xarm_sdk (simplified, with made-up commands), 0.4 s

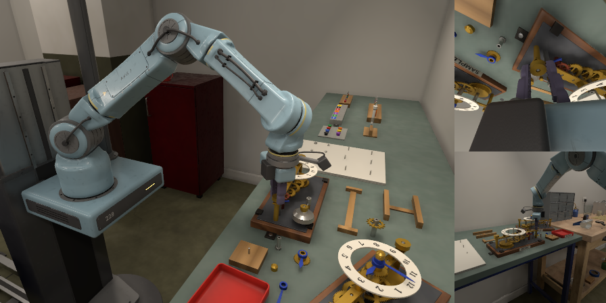R 650 31 94, 1 -1 -100, -65 76 -1, 24. Base. Camera 781 -530 461, -39 83 -41, 91 42 0
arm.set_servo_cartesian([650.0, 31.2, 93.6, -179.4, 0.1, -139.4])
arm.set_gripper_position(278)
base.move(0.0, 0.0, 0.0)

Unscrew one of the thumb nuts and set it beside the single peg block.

arm.set_servo_cartesian([653.9, 40.8, 92.7, -179.8, -0.5, -85.9])
arm.set_gripper_position(5)
